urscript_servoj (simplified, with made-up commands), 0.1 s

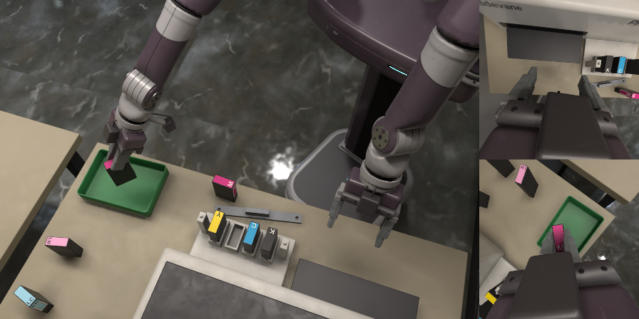R joints 8 52 35 47 -21 14 30, 680 -298 960, 52 -17 -84, -32 -95 -1, 21. L joints -2 7 52 100 65 -9 -46, 458 208 1001, 41 13 -90, 32 -95 1, 84. Torso joints 812. Base. Camera 780 279 1793, -31 -38 -87, -70 72 -7
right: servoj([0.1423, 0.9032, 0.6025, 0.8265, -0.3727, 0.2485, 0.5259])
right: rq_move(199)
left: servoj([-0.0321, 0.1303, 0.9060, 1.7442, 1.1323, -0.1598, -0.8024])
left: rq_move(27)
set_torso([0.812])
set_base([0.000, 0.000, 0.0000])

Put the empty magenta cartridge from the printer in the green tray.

right: servoj([0.1653, 1.0091, 0.5253, 0.7508, -0.3500, 0.3325, 0.5202])
right: rq_move(255)
left: servoj([-0.0315, 0.1279, 0.9068, 1.7458, 1.1320, -0.1598, -0.8022])
set_base([0.000, 0.000, 0.0001])
